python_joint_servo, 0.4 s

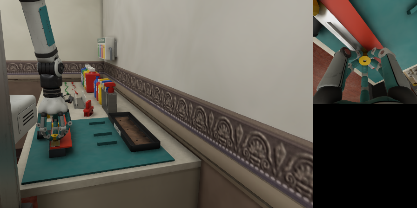R joints 15 24 135 1 21 158, 410 -90 75, 0 0 -100, -99 -12 0, 28, tips 0 -22 146, 22 -6 146, 14 17 146, -13 18 146, -22 -6 146. Torso joints 739. Camera -502 -309 411, 96 -17 -23, -17 -99 3
arm.servo_j([0.255, 0.426, 2.355, 0.009, 0.363, 2.755])
arm.gripper.move(0.028)
arm.move_thumb(0.000, -0.022, 0.146)
arm.move_index(0.022, -0.006, 0.146)
arm.move_middle(0.014, 0.017, 0.146)
arm.move_ring(-0.013, 0.018, 0.146)
arm.move_little(-0.022, -0.006, 0.146)
torso.move(0.739)

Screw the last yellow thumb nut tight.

arm.servo_j([0.253, 0.409, 2.356, -0.005, 0.380, 1.928])
arm.gripper.move(0.043)
arm.move_thumb(0.000, -0.029, 0.146)
arm.move_index(0.027, -0.009, 0.146)
arm.move_middle(0.017, 0.023, 0.146)
arm.move_ring(-0.017, 0.024, 0.146)
arm.move_little(-0.028, -0.009, 0.146)
